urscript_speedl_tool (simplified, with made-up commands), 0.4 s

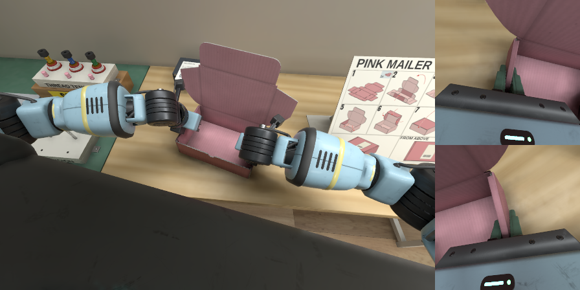R 128 507 298, 21 86 46, 90 2 -44, 10. L -83 485 395, 21 84 49, 92 0 -39, 9. Base. Head 16 58. Camera 527, 0 85 53, 100 0 0

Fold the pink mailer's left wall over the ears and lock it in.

right: speedl(in_tool([0.000, 0.000, 0.000, 0.00, 0.00, 0.00]), a=5)
right: rq_move(234)
left: speedl(in_tool([-0.028, -0.003, 0.044, 0.01, 0.01, 0.02]), a=5)
left: rq_move(235)
set_base([0.000, 0.000, 0.000])
set_head([0.00, 0.00])
